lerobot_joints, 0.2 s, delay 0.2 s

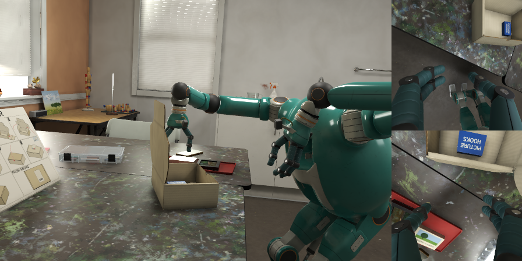R joints 106 62 -57 88 88 -101 40, 583 -208 866, 2 -1 -100, 99 16 1, 98, tips 0 -58 146, 12 57 147, -12 57 147. L joints 112 114 -69 140 -76 62 -39, 410 258 914, 32 -27 -91, -10 -96 25, 43, tips 0 31 146, 12 -30 146, -12 -29 146. Torso joints 341. Base. Camera 936 1063 1144, -32 -94 -15, -95 31 6
{"right_j1.pos": 105.5, "right_j2.pos": 61.7, "right_j3.pos": -56.9, "right_j4.pos": 87.9, "right_j5.pos": 88.0, "right_j6.pos": -101.4, "right_j7.pos": 40.3, "right_grip.pos": 77, "right_thumb_x.pos": 0.0, "right_thumb_y.pos": -58.0, "right_thumb_z.pos": 145.5, "right_index_x.pos": 11.5, "right_index_y.pos": 56.9, "right_index_z.pos": 146.6, "right_middle_x.pos": -11.5, "right_middle_y.pos": 56.7, "right_middle_z.pos": 146.8, "left_j1.pos": 112.0, "left_j2.pos": 114.4, "left_j3.pos": -68.6, "left_j4.pos": 140.3, "left_j5.pos": -75.5, "left_j6.pos": 62.3, "left_j7.pos": -38.5, "left_grip.pos": 34, "left_thumb_x.pos": 0.0, "left_thumb_y.pos": 30.6, "left_thumb_z.pos": 145.5, "left_index_x.pos": 11.5, "left_index_y.pos": -29.7, "left_index_z.pos": 146.2, "left_middle_x.pos": -11.5, "left_middle_y.pos": -29.4, "left_middle_z.pos": 146.2, "t1.pos": 341.2, "forward.pos": 0.0, "left.pos": 0.0, "turn_left.pos": 0.0}

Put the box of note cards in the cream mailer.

{"right_j1.pos": 94.3, "right_j2.pos": 80.2, "right_j3.pos": -51.6, "right_j4.pos": 98.5, "right_j5.pos": 92.5, "right_j6.pos": -97.5, "right_j7.pos": 8.8, "right_grip.pos": 78, "right_thumb_x.pos": 0.0, "right_thumb_y.pos": -59.0, "right_thumb_z.pos": 145.4, "right_index_x.pos": 11.5, "right_index_y.pos": 57.5, "right_index_z.pos": 146.5, "right_middle_x.pos": -11.5, "right_middle_y.pos": 57.3, "right_middle_z.pos": 146.7, "left_j1.pos": 112.0, "left_j2.pos": 114.4, "left_j3.pos": -68.6, "left_j4.pos": 140.3, "left_j5.pos": -75.6, "left_j6.pos": 62.3, "left_j7.pos": -38.5, "left_grip.pos": 34, "left_thumb_x.pos": 0.0, "left_thumb_y.pos": 30.8, "left_thumb_z.pos": 144.9, "left_index_x.pos": 11.5, "left_index_y.pos": -29.3, "left_index_z.pos": 146.2, "left_middle_x.pos": -11.5, "left_middle_y.pos": -29.2, "left_middle_z.pos": 146.3, "t1.pos": 341.3, "forward.pos": 0.1, "left.pos": 0.1, "turn_left.pos": 0.0}
